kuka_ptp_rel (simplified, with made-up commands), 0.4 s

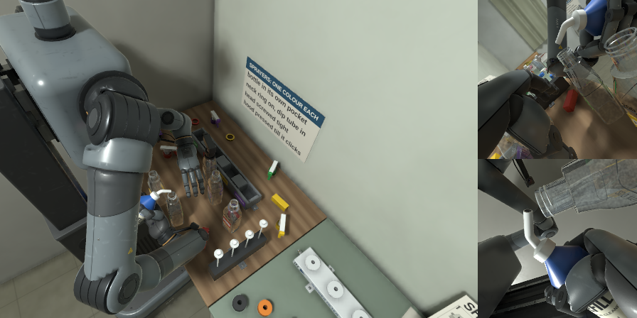R joints -38 34 -23 94 131 -106 17, 44 -124 200, -42 40 81, 24 91 -33, 14, tips 17 28 121, 25 64 122, 6 53 123, -14 58 119. L joints -4 17 -53 114 57 -68 -64, 233 -120 110, -12 -32 -94, 34 88 -34, 96, tips 17 13 122, 29 -106 123, 6 -107 125, -18 -107 121. Torso joints 785. Base. Camera -44 -591 907, 48 43 -77, 74 -66 9

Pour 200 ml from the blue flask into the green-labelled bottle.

R: PTP_REL {A1 0.47, A2 0.04, A3 -0.50, A4 -0.78, A5 0.22, A6 0.16, A7 -0.12}
R: GRIP(0.0)
L: PTP_REL {A1 0.01, A2 0.01, A3 0.03, A4 -0.11, A5 0.08, A6 0.05, A7 -0.12}
